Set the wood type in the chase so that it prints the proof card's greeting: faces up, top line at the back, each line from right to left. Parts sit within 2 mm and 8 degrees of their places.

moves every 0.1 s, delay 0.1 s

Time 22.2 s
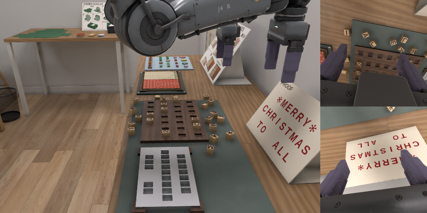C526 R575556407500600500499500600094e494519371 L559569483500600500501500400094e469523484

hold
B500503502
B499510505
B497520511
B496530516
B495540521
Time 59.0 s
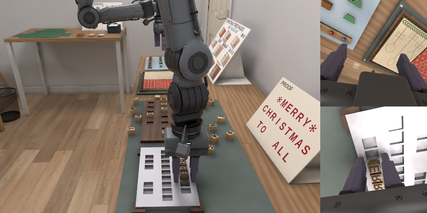C526 R515610374500600500400500499030e497466381 L503584604500600500536500407094e418538574

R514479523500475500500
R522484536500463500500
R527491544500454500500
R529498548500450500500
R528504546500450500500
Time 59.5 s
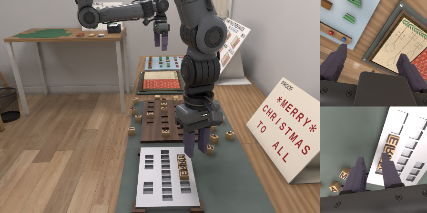C526 R524600389500600500415500447030e496460380 L503584604500600500536500407094e418538574

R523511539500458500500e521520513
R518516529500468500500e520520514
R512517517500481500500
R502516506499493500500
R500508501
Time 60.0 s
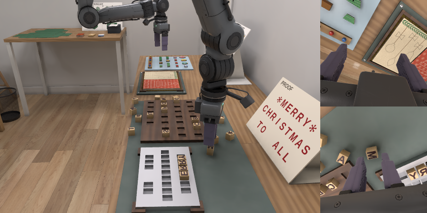C526 R536606407500600500468500405030e506470386 L504584604500600500536500407094e418539574

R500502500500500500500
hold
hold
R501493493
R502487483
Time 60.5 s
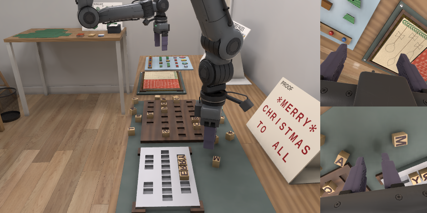C526 R536608408500600500470500405030e507472387 L503584604500600500536500407094e418539574

R503491471500499500500
R504500467
R503507476
R501511488
R500508497
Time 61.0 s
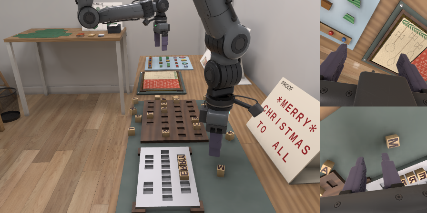C526 R537606394500600500471500404030e504469385 L503584604500600500536500407094e418539574

hold
hold
R501495494500499500500
R502490488
R502492481500498500500
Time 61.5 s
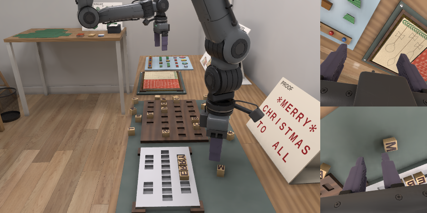C526 R537607393500600500471500404030e504470385 L503584604500600500536500407094e418539574

R503499478500497500500
R502506484
R500509492
R500507498
hold
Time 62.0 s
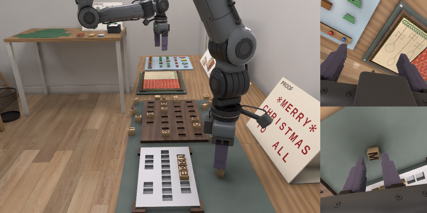C526 R538607384500600500474500403030e504470385 L503584604500600500536500407094e418539574

hold
hold
R499506500
R500511500
R500511500
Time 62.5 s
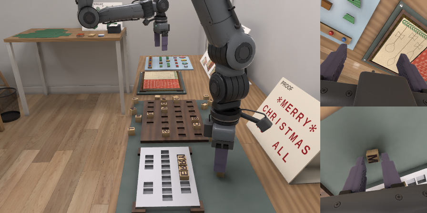C526 R538610384500600500474500403030e505471386 L503584604500600500536500407094e418538574

R500507500500500500482
R500503500
hold
hold
hold
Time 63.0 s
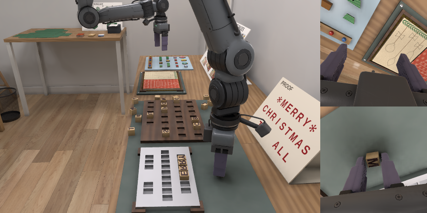C526 R538612384500600500474500403022e506474387 L503584604500600500536500407094e418539574

hold
R500498500
R500488500
R500477499500499499500
R498474497500494500500
